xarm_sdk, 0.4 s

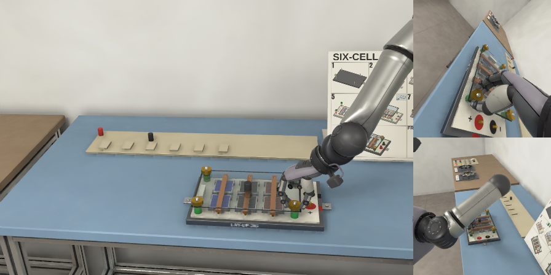R 419 -31 55, 3 2 -100, 93 37 3, 19, tips 11 23 104, 20 55 105, 5 54 105, -8 34 52. Base. Camera -166 706 694, 68 -57 -45, -66 -75 -5
arm.set_servo_cartesian([418.7, -30.5, 54.8, 178.0, -0.3, 112.0])
arm.set_gripper_position(205)
arm.move_thumb(10.8, 22.6, 104.0)
arm.move_index(20.3, 55.2, 105.1)
arm.move_middle(5.0, 54.1, 104.6)
arm.move_ring(-8.1, 34.0, 51.6)
base.move(0.0, 0.0, 0.0)

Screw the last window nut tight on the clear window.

arm.set_servo_cartesian([419.3, -28.8, 54.5, 177.9, 0.0, 48.7])
arm.set_gripper_position(47)
arm.move_thumb(16.4, 43.4, 97.1)
arm.move_index(18.3, 45.9, 102.1)
arm.move_middle(5.0, 45.9, 101.6)
arm.move_ring(-8.0, 34.0, 49.0)
